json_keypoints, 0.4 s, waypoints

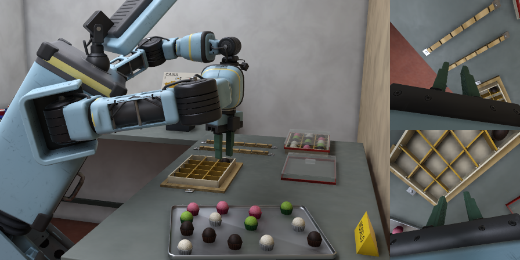R 495 -100 90, 0 0 -100, 80 60 0, 35. L 590 305 172, 0 0 -100, 35 -94 0, 25. Base. Camera 221 -1430 458, 14 97 -22, 99 -14 1
{"right": {"points": [494.9, -100.3, 209.8, 473.1, -116.2, 89.7, 517.1, -83.4, 89.9]}, "left": {"points": [590.6, 304.6, 291.6, 598.2, 283.4, 171.6, 582.2, 325.7, 171.6]}, "base": [0.0, 0.0, 0.000]}

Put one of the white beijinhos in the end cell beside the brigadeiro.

{"right": {"points": [461.7, -229.4, 213.2, 435.1, -234.3, 93.1, 488.8, -223.2, 93.3]}, "left": {"points": [590.8, 304.5, 291.5, 598.2, 283.4, 171.5, 582.2, 325.7, 171.6]}}
